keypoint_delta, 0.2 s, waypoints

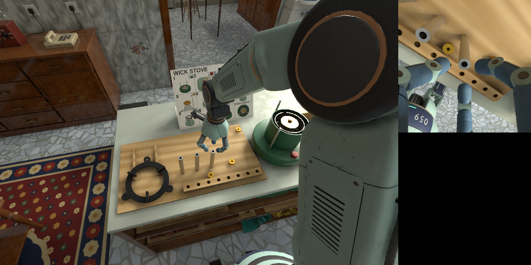R 54 548 393, 0 100 0, 92 0 38, 32, tips 0 -28 146, 19 11 146, -19 11 147. Base. Head -12 50. Camera 1534, 0 77 64, 100 0 0

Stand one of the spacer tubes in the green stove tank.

R501505500506499502494499498t500503500i499499500m501500500 B500499500 E496499
